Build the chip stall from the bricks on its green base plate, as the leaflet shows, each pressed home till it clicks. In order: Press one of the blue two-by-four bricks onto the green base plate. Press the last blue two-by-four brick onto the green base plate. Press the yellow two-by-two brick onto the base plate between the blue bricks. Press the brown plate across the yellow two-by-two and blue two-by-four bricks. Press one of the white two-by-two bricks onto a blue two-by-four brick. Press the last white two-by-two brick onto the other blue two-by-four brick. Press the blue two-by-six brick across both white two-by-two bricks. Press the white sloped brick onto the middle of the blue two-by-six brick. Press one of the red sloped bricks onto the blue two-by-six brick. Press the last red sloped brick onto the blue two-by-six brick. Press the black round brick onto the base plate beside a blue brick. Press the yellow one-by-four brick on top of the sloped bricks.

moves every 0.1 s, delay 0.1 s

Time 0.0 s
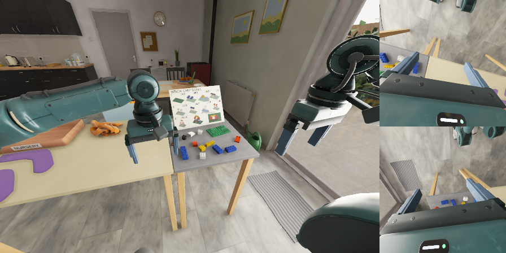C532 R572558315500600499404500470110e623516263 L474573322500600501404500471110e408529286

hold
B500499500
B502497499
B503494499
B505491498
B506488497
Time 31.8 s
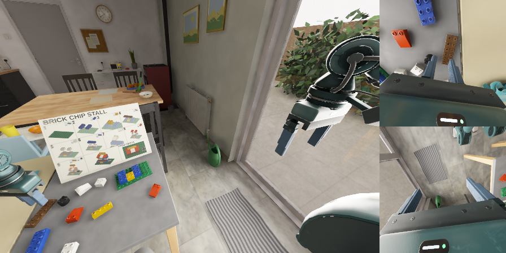C532 R572558315500600499405500470110e623516263 L361620311501600500400501500029e367547238

L498511499
L500504501
hold
hold
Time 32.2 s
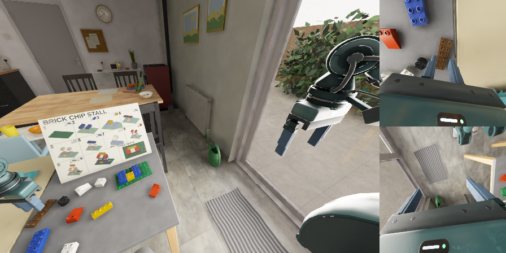C532 R572558315500600499405500470110e623516263 L359625310500600500400500496029e367549238

L500510501500501500500
L499519502
L499519501500501500500e502505506
L500512501e501502504
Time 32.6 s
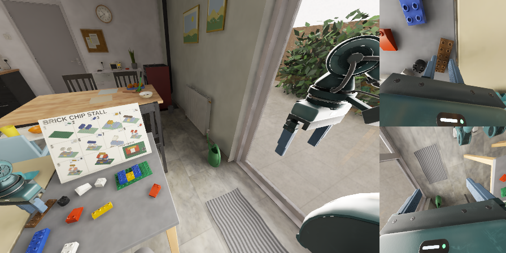C532 R572558315500600499405500470110e624516263 L359631311500600500400500497029e368550240

L500506500e501500502
L500504500500500500484
L500503500
hold
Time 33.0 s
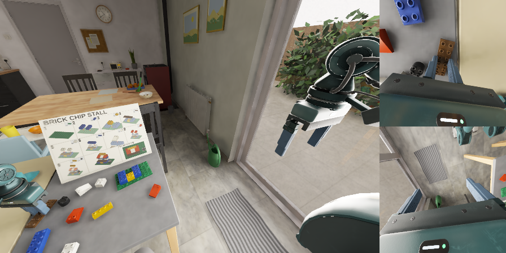C532 R572559315500600499405500470110e623517263 L359633311500600500400500498025e368551241

hold
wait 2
L500490500
L503479501500501500500
L516473508500506500500
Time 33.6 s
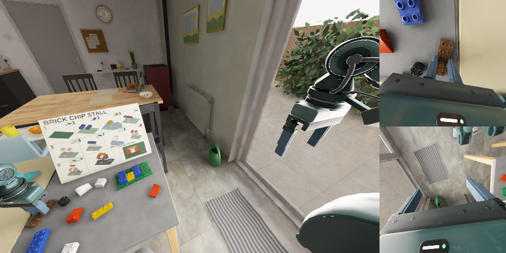C532 R572559315500600499405500470110e624517263 L359630311500600500400500498025e368550239

L531477516500512500500
L542485523500517500500
L546492524500520500500e508496525
L549496525500520500500
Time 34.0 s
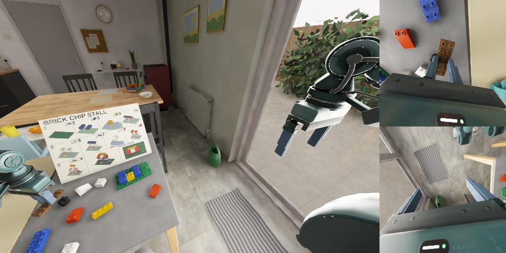C532 R572559315500600499405500470110e623517263 L372622318500600500401500517025e370547246

L549497525500520500500
L548497525499520499500
L548497526500520499500
L548497526500520500500e521499533
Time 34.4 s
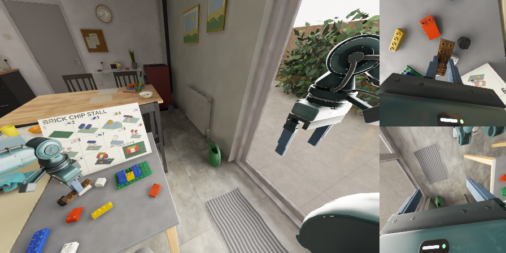C532 R572558315500600499405500470110e623516263 L393620328500600499411501545025e376547258

L548497526500520500500e524498534
L549496526500520500500e527499534
L548498525500520500500e529502532
L545500524501519500500e530503530
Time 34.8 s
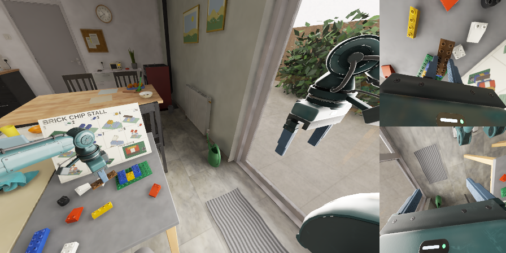C532 R572558315500600499405500470110e623516263 L414619339500600499428501569025e388547272

L540505521501517500500
L529510515501512500500
L517513509500507500500
L507510504
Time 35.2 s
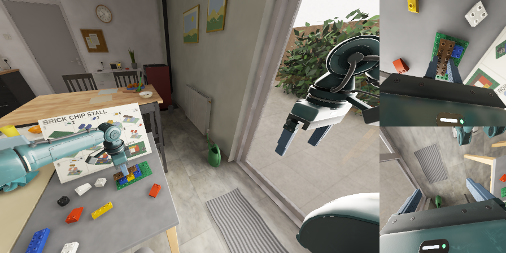C532 R572558315500600499405500470110e623516263 L429621346500600499444500583025e397550280

L502505501
hold
L499500500
hold
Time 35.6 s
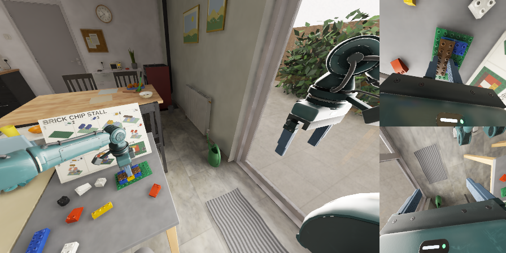C532 R572558315500600499405500470110e623516263 L430624347500600499445501584025e398551281

hold
L500501500
L499502501
L500503500
L500503500
L500503500
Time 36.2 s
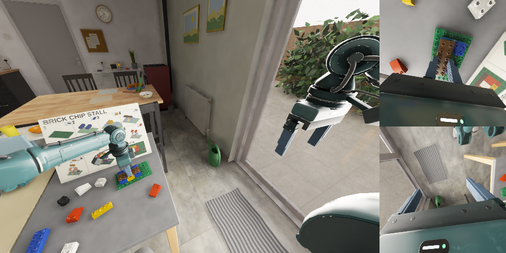C532 R572558315500600499405500470110e623516263 L430624347500600499445501584025e398551281

L500504500
L500509500
L500514500
L500520500
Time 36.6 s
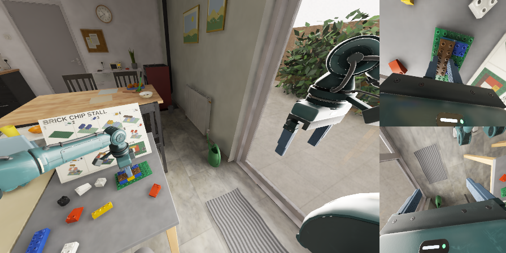C532 R571558315500600499405500470110e623516264 L430625347500600500445500584025e399552281

L500524499
L500523499
hold
hold
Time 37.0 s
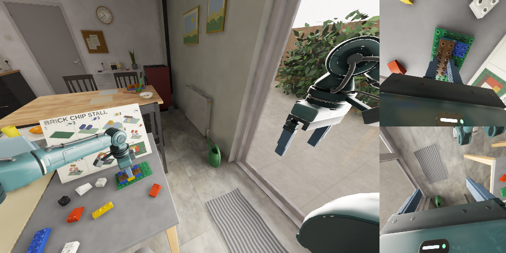C532 R571558315500600499405500470110e623517264 L429626348500600500445500584025e399553282

L500512499
L500503499
L500501499
L500500500499501500510
L500500500500501500507
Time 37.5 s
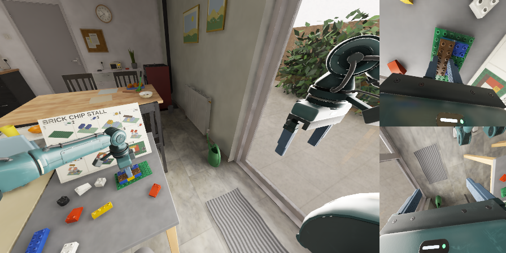C532 R572558315500600499405500470110e624516263 L430626347500600500445500584025e398553280

L500500500500500500500e501496502
hold
L500500500
hold
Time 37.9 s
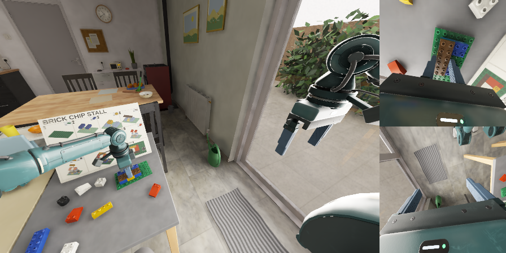C532 R572558315500600499405500470110e623516263 L430626347500600500445500584032e399551281

hold
hold
L498491492500496500500
L494484482500491500500
L488486466500483500500
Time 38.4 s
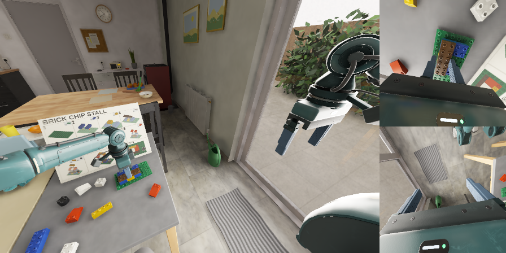C532 R572558315500600499405500470110e623516263 L429622343500600500440500580032e395549278

L484494452499476499516
L481499445499472499500
L481501444499471500500e465495457
L482503444499471500500e470495457
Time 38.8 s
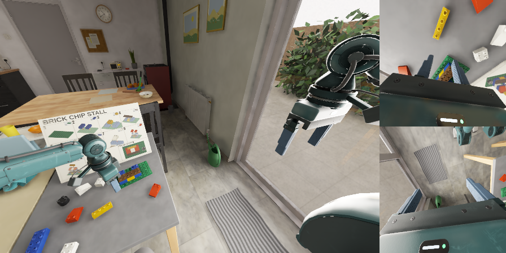C532 R572558315500600499405500470110e624516263 L421621322500600500415500553048e379547262

L482504444499471500500
L481505444499471500500
L481504444499471500500
L483505447499473500500
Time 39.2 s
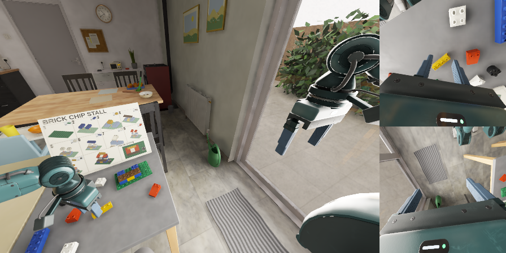C532 R572558315500600499405500470110e623516263 L413622299500600500401500513048e368546241

L485506453499476500500
L488507465500482500500
L492507477500488500500
L496505489
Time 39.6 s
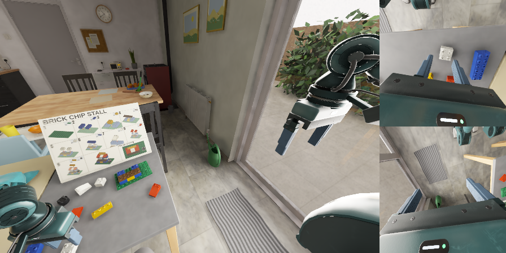C532 R572558315500600499405500470110e623516263 L407624284500600501401500485048e365547225

L499502497499498500500
hold
hold
L499509501
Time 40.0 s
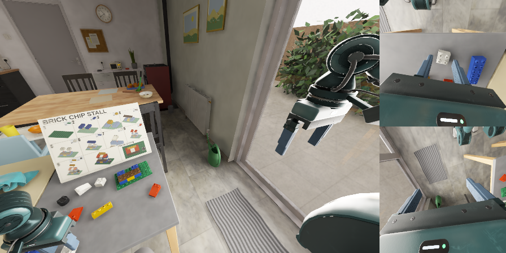C532 R572558315500600499405500470110e623516263 L407625283500600500401500483048e365547224

L498517501500501500500
L499517501
L500512501500500501472e501501507
L500508500
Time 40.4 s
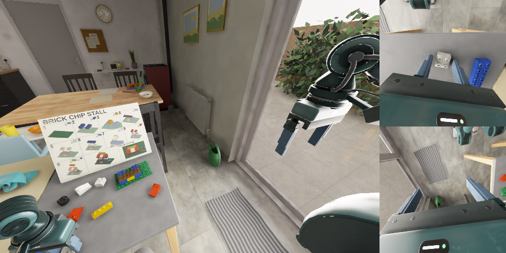C532 R572558315500600499405500470110e623516263 L407631283500600499401500484048e365549226

L499505501
hold
hold
hold
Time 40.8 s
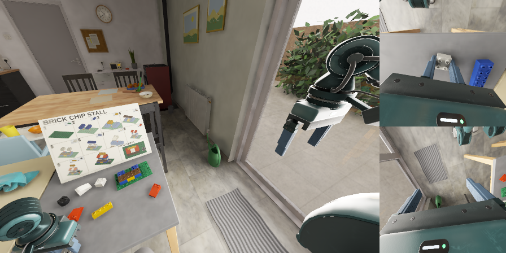C532 R572558315500600499405500470110e623517263 L406633283500600499401500484031e365549227

L501489500
L502478503
L506474517500498500500
L510478533500495500500
